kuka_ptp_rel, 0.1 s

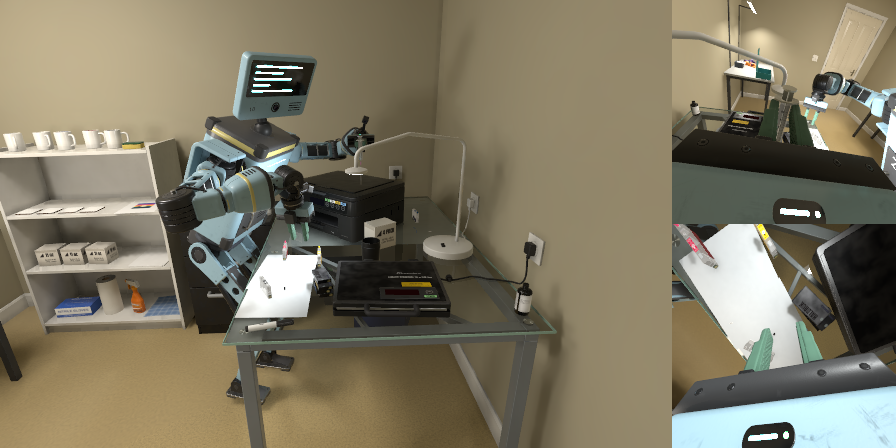R joints 92 78 -59 132 99 -86 -35, 370 -298 186, 1 25 -97, 100 -5 0, 34. L joints 103 58 -61 117 -38 28 -49, 487 87 431, 19 -98 -1, -98 -19 -1, 16. Torso joints 392. Base. Camera 803 -1317 621, -27 90 -34, 96 28 -3

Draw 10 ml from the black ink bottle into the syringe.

R: PTP_REL {A1 0.05, A2 -0.13, A3 0.00, A4 0.03, A5 -0.04, A6 -0.09, A7 0.16}
L: PTP_REL {A1 -0.14, A2 0.08, A3 0.14, A4 -0.02, A5 0.13, A6 0.09, A7 -0.15}
L: GRIP(0.0)
SET_base({forward -4.9, left -9.7, turn_left 0.57})
